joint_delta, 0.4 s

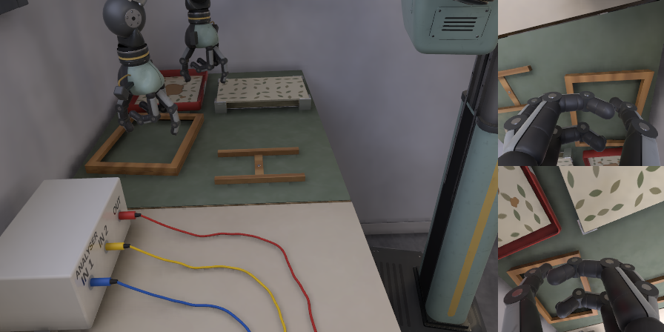R joints 103 4 -117 61 -71 27 -27, 635 -38 123, -2 6 -100, -100 9 2, 90, tips 0 -55 145, 23 -22 97, 0 53 146, -23 -22 97. L joints 107 25 -130 62 -67 32 -55, 659 285 122, -3 -5 -100, 100 -5 -2, 90, tips 0 54 145, 23 22 98, 0 -53 147, -23 22 98. Torso joints 760. Base. Camera 274 1014 497, 19 -83 -52, -98 -21 -4

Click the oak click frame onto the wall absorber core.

R503503505512498495507501t500501500i500500500m500501500r500500500 L505509503514500494503500t500500500i500500500m500500500r500500500 B577446566
